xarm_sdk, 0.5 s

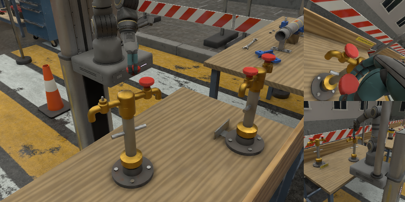R 426 -186 352, 0 1 -100, 70 -71 0, 40, tips 12 11 105, 18 63 105, 3 64 105. Base. Camera 1018 -743 727, -58 62 -53, 74 67 -3
arm.set_servo_cartesian([425.9, -186.1, 352.5, -179.8, -0.2, 44.4])
arm.set_gripper_position(422)
arm.move_thumb(12.0, 10.8, 104.5)
arm.move_index(17.9, 63.3, 105.1)
arm.move_middle(3.0, 63.6, 104.9)
base.move(0.0, 0.0, 0.0)

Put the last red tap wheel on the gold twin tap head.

arm.set_servo_cartesian([454.3, -308.5, 395.1, -180.1, 0.4, 45.0])
arm.set_gripper_position(266)
arm.move_thumb(12.8, 20.2, 103.7)
arm.move_index(17.6, 56.4, 104.1)
arm.move_middle(3.4, 60.4, 104.1)
